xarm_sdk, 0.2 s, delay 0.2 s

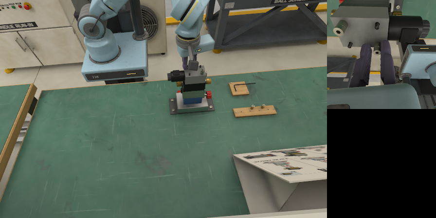R 410 368 212, 0 1 -100, 24 -97 -1, 16. Base. Camera 873 286 654, -56 -1 -83, 7 100 -5
arm.set_servo_cartesian([410.0, 368.5, 212.0, -179.5, 0.1, 13.7])
arm.set_gripper_position(188)
base.move(0.0, 0.0, 0.0)

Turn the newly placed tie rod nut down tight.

arm.set_servo_cartesian([413.4, 372.1, 212.9, -179.7, -0.5, 64.0])
arm.set_gripper_position(288)
